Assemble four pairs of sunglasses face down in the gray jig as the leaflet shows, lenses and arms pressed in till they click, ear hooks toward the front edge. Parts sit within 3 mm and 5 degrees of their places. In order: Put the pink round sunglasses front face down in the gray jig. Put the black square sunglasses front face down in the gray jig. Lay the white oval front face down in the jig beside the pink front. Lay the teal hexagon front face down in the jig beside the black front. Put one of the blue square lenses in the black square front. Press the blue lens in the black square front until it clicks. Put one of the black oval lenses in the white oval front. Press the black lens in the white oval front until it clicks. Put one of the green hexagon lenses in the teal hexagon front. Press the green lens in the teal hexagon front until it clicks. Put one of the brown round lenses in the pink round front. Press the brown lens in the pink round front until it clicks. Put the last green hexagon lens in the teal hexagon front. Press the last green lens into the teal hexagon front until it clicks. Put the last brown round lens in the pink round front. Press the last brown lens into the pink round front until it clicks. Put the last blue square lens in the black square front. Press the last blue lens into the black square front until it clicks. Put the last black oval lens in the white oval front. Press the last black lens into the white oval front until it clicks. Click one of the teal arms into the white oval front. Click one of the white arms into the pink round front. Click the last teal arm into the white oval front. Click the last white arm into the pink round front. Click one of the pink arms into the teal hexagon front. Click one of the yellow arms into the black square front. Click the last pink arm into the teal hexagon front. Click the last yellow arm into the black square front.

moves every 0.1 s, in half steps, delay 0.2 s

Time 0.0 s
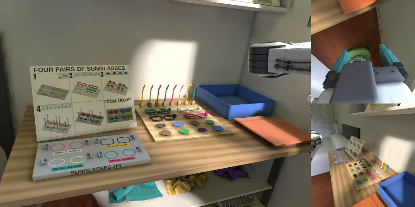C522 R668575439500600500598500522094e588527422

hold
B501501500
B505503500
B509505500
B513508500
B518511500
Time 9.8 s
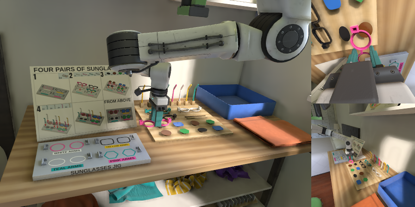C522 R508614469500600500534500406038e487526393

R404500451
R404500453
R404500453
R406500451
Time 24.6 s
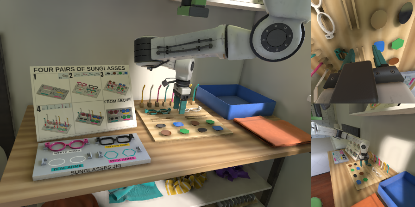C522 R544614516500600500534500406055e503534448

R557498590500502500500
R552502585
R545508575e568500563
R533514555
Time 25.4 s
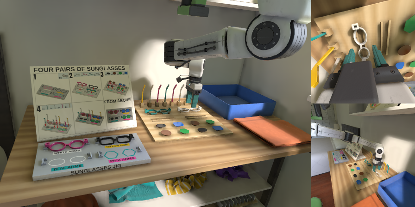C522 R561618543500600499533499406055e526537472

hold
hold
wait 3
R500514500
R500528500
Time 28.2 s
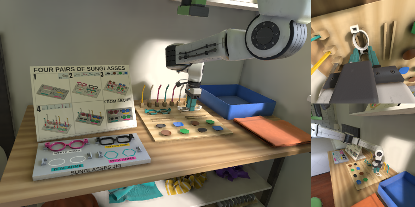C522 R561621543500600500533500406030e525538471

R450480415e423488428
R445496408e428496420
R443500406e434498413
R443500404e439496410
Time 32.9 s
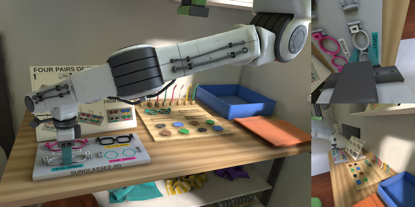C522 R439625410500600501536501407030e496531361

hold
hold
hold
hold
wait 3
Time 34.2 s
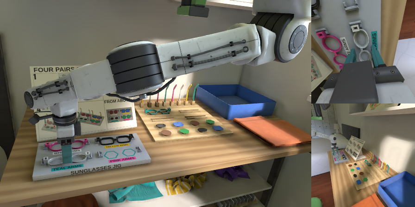C522 R440619411500600501537501407047e496526359

R582490567e496484502
R587498572e492494515
R587500572500502500500e488492521
R587500570e485496530
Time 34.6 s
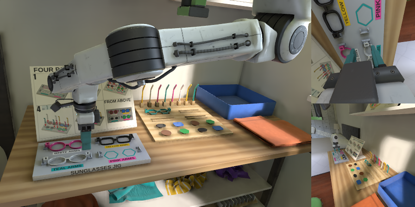C522 R457614424499600501537501407047e495521359

R587500570e484502536
R587498572e483500540
R589498570500502498500e481504548
R587498570e481508559
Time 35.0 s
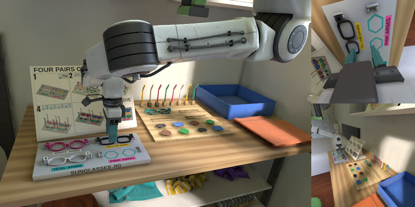C522 R476614439499600501536501407047e492521367

R587500570e481510565
R587500570
R587498572
R583498575500502500500
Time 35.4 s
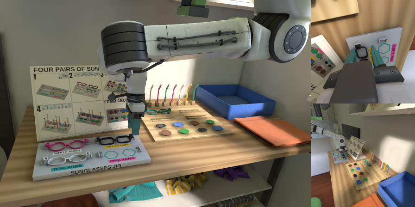C522 R495614454500600500535500406047e488523381

R578500580
R567500589
R551500597e502514606
R536500603
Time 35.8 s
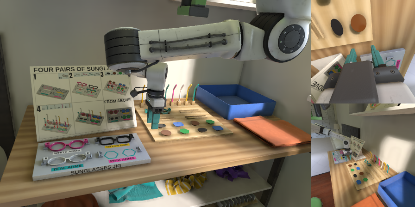C522 R513614471500600500534500406047e487528401

R523498608
R509498612500502500500
R497498611
R489500610e531502593
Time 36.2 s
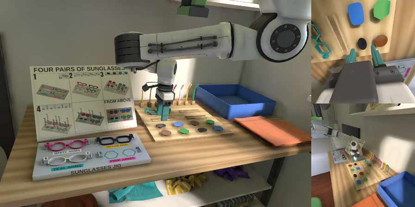C522 R520614494500600500534500406047e491531424

R482500609
R481504601
R484510584502502500500
R488516554
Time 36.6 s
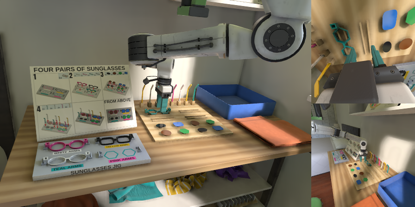C522 R518614518500600499534499406047e499532443

R493518525
R497514508
R498508502
hold
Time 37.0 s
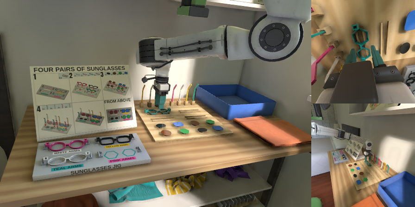C522 R517618528500600500533500406047e504535450

hold
hold
hold
R500500500
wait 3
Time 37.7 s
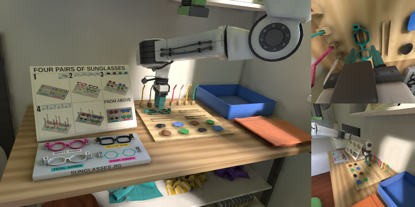C522 R517619528500600500533500406047e504535450

R500514498
R500528498
R500532500e509510507
R500526500
R500514498
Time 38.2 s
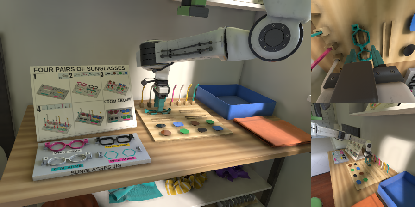C522 R516623528500600500533500406047e505538450

hold
hold
hold
hold
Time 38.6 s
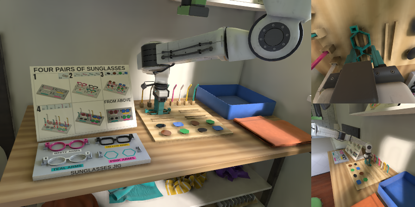C522 R516625527500600500533500406047e506538450

hold
R500498502
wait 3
R500498500498500500483
hold
hold
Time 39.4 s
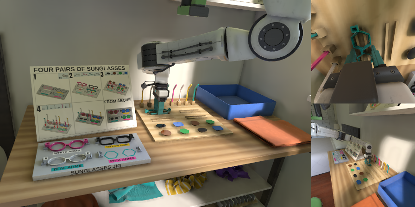C522 R516625528500600500533500406047e506538451

hold
hold
hold
hold
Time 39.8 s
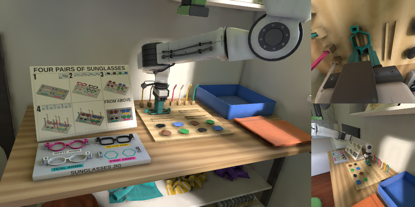C522 R516625528500600499533499406033e506538451

hold
R500490498500500500506
R502470498
R504452479
R508448451
R511460420500498500500e451470427
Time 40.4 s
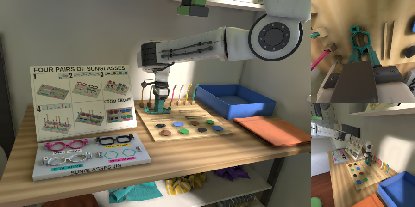C522 R517621527500600500533500405033e503535449

R517480401
R518494391
R515500389e467494409
R507502388e471490407
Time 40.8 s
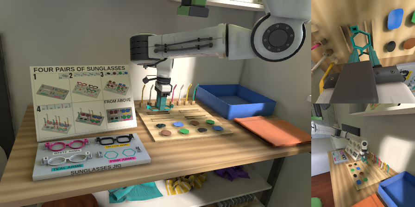C522 R519614509500600500534500406033e493531432

R495500390e477490404
R483500389500498498500e482488395
R471500391
R462500396
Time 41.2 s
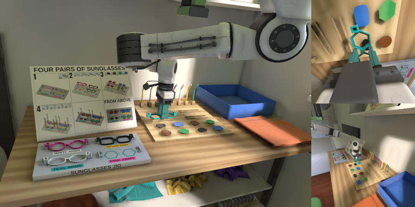C522 R519614486500600500534500406033e488529410

R452500401
R445500406
R437500409
R435500411498498500500e516472410
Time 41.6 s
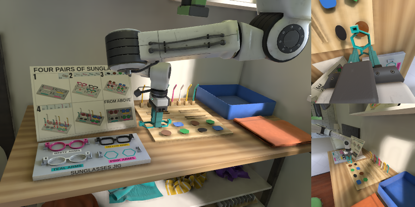C522 R509614464500600500534500406033e487525387

R433500411e520474415
R434500413e525478417
R435500411e529482420
R440506418500498500500e528486432
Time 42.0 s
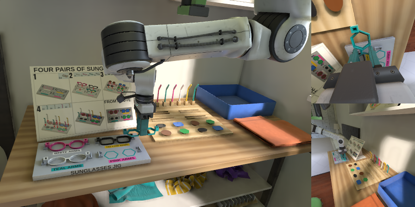C522 R495614444500600500535500406033e491520368

R448520430
R462528452
R483528478
R498520496
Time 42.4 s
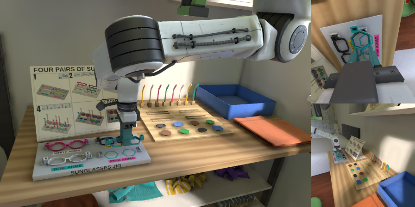C522 R482617428501600500536500407033e496520356

R500512500
R500504500
hold
hold
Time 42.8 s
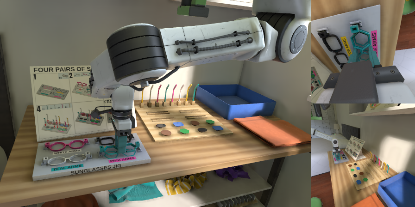C522 R481621427500600500536500407033e497522356

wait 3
R500508498
R502518498
R502518498
R500512500
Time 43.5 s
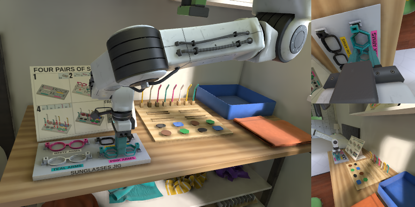C522 R481623426500600500536500407033e497523357

R500506500
hold
R500500500
hold
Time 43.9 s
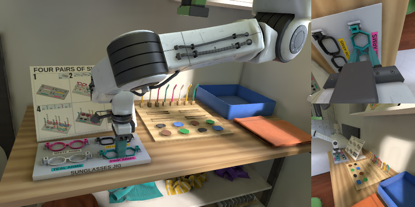C522 R481625426500600500536500407033e497524357

R500500500500500500516
hold
hold
hold
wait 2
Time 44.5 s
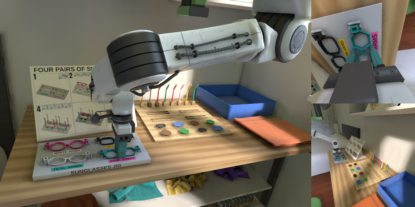C522 R481625426500600500536500407049e497524357

R500496500
R500478500
R504460504
R528452519
R559454537e488472516
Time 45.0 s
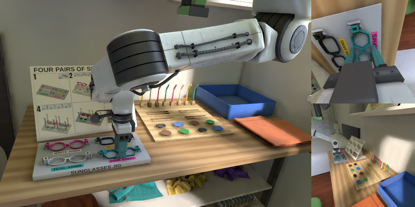C522 R481622426500600500536500407049e497522356

R579472553e480486535
R589490558500502500500e477504547
R594498562
R592498562
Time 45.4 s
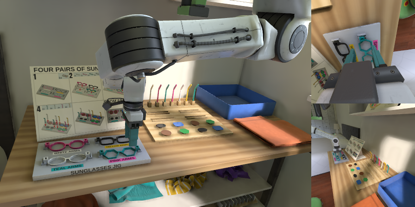C522 R495614435500600500536500407049e493519363

R592500562
R593500560
R594500562
R592500562
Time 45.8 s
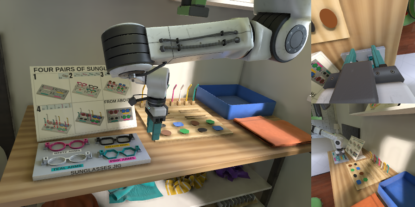C522 R515614448500600500535500406049e489525378

R594500562500502500500
R594500562
R594500562
R593500560
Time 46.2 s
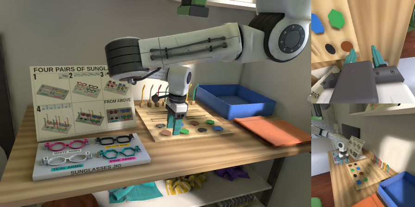C522 R536614461500600500534500406049e489534400

R592498562e525532614
R592498562
R592500562500502500500
R594500562
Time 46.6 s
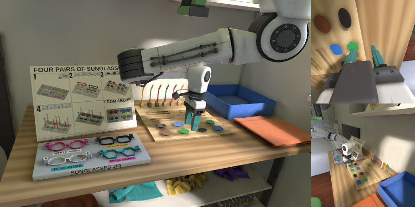C522 R556614474500600500534500406049e495542425

R594500562
R591502558
R583510553
R568520545
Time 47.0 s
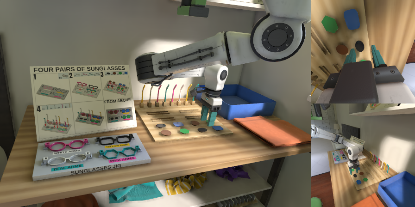C522 R576614487500600499534499406049e508548447

R539524528502502500500e534512534
R515524510e513506511
R502516504
R500510500
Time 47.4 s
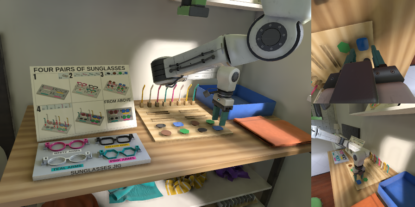C522 R589619495499600500533500406049e517551456

hold
R500500500
hold
hold
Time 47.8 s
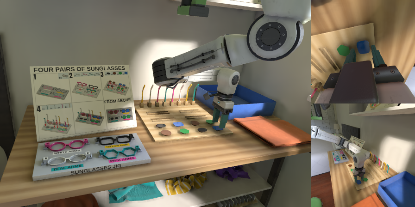C522 R589621495500600500533500406049e517552455

hold
R500510500
R500520500
R500522498
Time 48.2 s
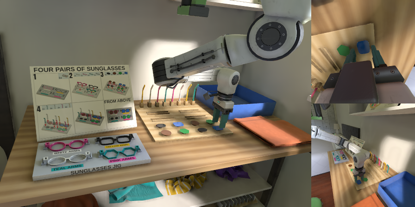C522 R589621495500600500533500406049e517552455

R502516498500500498500
R502510498
hold
hold
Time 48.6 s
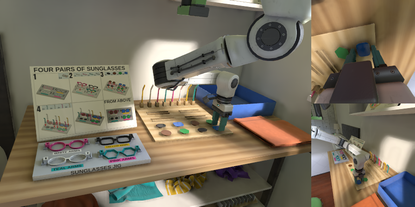C522 R589625495500600500533500406049e518554454

hold
R500498500500500500487
hold
hold
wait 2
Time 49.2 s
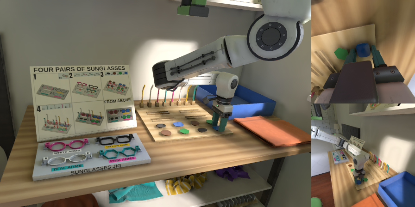C522 R589625495501600500533500406041e517554454

hold
R500490500500500500495
R500472500
R485456494
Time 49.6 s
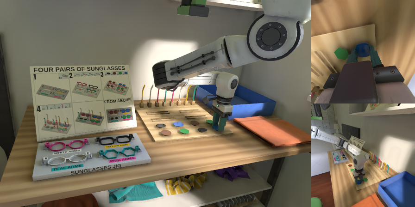C522 R589624495501600500533500406039e517554454

R460448483
R434456471
R415478464e438470433
R407494458500498500500
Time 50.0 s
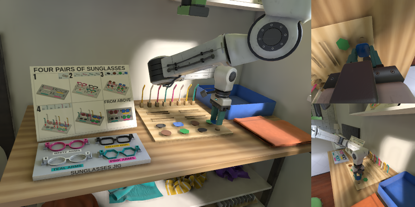C522 R581615491501600500533500406039e510549449

R404500457
R405500459
R405500459
R405500459
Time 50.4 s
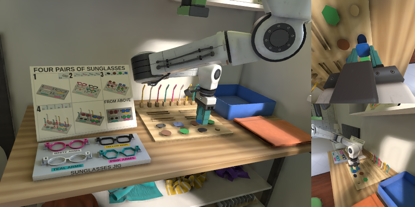C522 R560614483501600501534500406039e497544430

R405500459498498502500
R405500459e474464414
R403500459
R403498459
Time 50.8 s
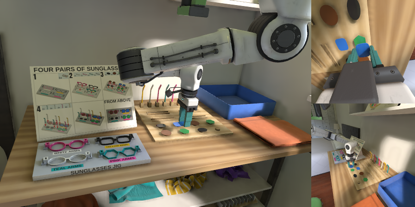C522 R539614474500600500534500406039e490537410

R405498459
R405500459
R405500459500498500500
R405500459
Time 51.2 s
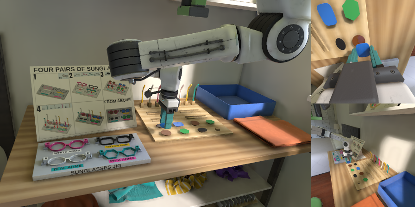C522 R518614466500600500534500406039e488531393

R405500459e505478443
R405500459e506480451
R403500459e507486459
R413506462e508496467
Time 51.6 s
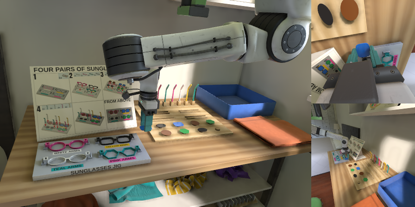C522 R497614457500600500535500406039e489527380

R430516468500498500500e507504477
R453524479e505512491
R481524492e502514502
R496518498
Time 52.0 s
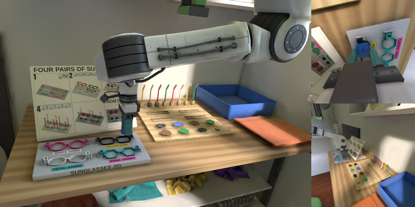C522 R481617451501600500536499407039e490528375

R500510500
hold
hold
hold
